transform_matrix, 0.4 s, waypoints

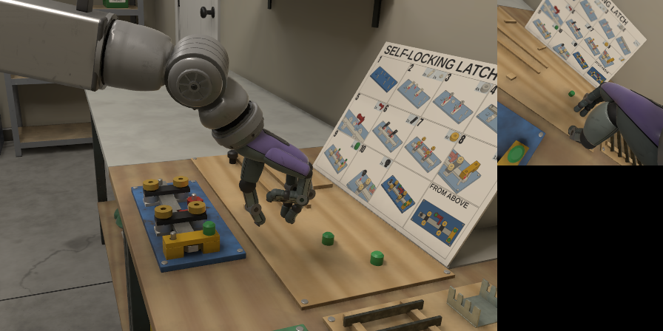R 523 565 75, -1 0 -100, 44 90 0, 26, tips 15 27 122, 23 68 123, 7 68 123, -9 31 78, -18 32 70. Base. Camera 919 89 376, -64 68 -35, 72 69 3
matrix: -0.899 0.437 -0.008 0.523 0.437 0.899 0.000 0.565 0.008 -0.004 -1.000 0.075; gripper: 0.026; thumb: 0.015 0.027 0.122; index: 0.023 0.068 0.123; middle: 0.007 0.068 0.123; ring: -0.009 0.031 0.078; little: -0.018 0.032 0.070
base: 0.000 0.000 0.000

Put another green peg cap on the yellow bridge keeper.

matrix: -0.899 0.437 0.000 0.624 0.437 0.899 -0.001 0.653 0.000 -0.001 -1.000 0.057; gripper: 0.027; index: 0.024 0.068 0.123; middle: 0.007 0.069 0.123; little: -0.018 0.033 0.071
